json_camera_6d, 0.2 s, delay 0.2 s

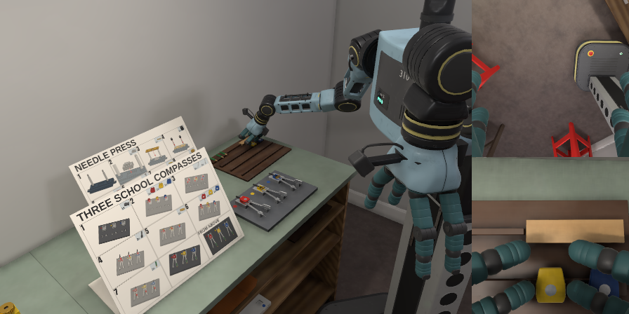R 54 -69 1671, -34 60 72, 64 -42 65, 26, tips 19 -21 109, 19 21 109, -19 21 109, -19 -20 109. L 224 93 504, 5 86 51, -17 -49 85, 112, tips 19 66 131, 19 -66 131, -19 -66 131, -19 66 131. Base. Camera 814, -5 -86 -51
{"right": {"position": [0.054, -0.069, 1.671], "rotation": [-0.691, -0.681, 0.242, 0.637, -0.416, 0.649], "gripper": 0.026, "thumb": [0.019, -0.021, 0.109], "index": [0.019, 0.021, 0.109], "middle": [-0.019, 0.021, 0.109], "ring": [-0.019, -0.020, 0.109]}, "left": {"position": [0.224, 0.093, 0.504], "rotation": [-0.985, 0.127, -0.120, -0.167, -0.493, 0.854], "gripper": 0.112, "thumb": [0.019, 0.066, 0.131], "index": [0.019, -0.066, 0.131], "middle": [-0.019, -0.066, 0.131], "ring": [-0.019, 0.066, 0.131]}, "base": [0.000, 0.000, 0.000]}

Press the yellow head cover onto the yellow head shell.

{"right": {"position": [0.055, -0.066, 1.673], "rotation": [-0.691, -0.682, 0.240, 0.637, -0.416, 0.649], "gripper": 0.024, "thumb": [0.019, -0.019, 0.109], "index": [0.019, 0.018, 0.109], "middle": [-0.019, 0.018, 0.109], "ring": [-0.019, -0.018, 0.109]}, "left": {"position": [0.224, 0.093, 0.504], "rotation": [-0.985, 0.126, -0.121, -0.168, -0.494, 0.853], "gripper": 0.112, "thumb": [0.019, 0.066, 0.131], "index": [0.019, -0.066, 0.131], "middle": [-0.019, -0.066, 0.131], "ring": [-0.019, 0.066, 0.131]}, "base": [0.000, 0.000, 0.000]}
